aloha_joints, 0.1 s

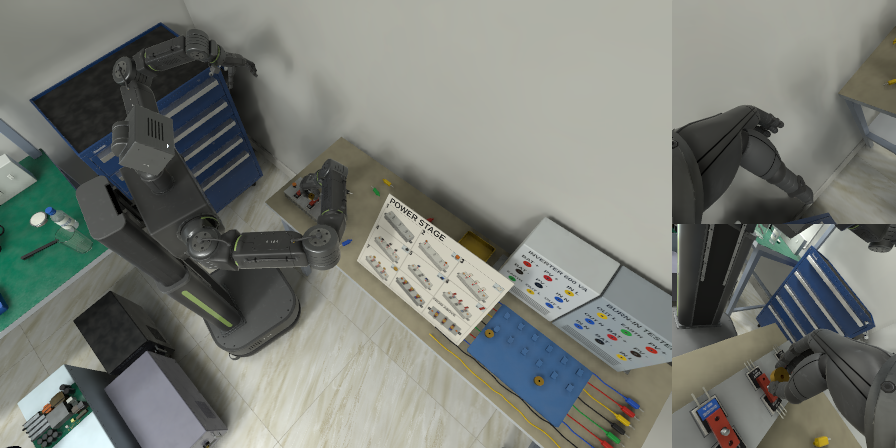R joints 96 42 -106 99 130 -66 -78, 436 -98 95, -1 0 -100, -54 84 0, 17, tips 13 23 104, 17 52 105, 3 53 105, -10 47 102, -23 49 92. L joints 147 78 -117 119 90 -81 40, 448 331 312, 0 0 -100, -100 0 0, 81, tips 13 10 103, 18 -89 104, 3 -90 105, -11 -90 102, -24 -88 86. Torso joints 675. Base. Camera 174 -779 1211, 21 42 -88, 83 -56 -7
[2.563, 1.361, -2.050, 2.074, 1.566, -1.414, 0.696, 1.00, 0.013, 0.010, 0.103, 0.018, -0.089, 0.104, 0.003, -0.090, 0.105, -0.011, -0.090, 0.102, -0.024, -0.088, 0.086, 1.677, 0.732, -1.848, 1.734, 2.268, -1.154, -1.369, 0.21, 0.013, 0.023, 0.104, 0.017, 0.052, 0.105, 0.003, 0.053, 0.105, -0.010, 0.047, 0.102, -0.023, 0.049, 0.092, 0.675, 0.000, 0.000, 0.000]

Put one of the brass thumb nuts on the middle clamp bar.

[2.563, 1.362, -2.050, 2.075, 1.566, -1.414, 0.696, 1.00, 0.013, 0.010, 0.103, 0.018, -0.089, 0.104, 0.003, -0.090, 0.105, -0.011, -0.090, 0.102, -0.024, -0.088, 0.086, 1.672, 0.607, -1.858, 1.593, 2.307, -1.366, -1.685, 0.02, 0.013, 0.041, 0.099, 0.017, 0.042, 0.102, 0.004, 0.045, 0.102, -0.010, 0.047, 0.102, -0.023, 0.049, 0.092, 0.675, 0.000, 0.000, 0.000]
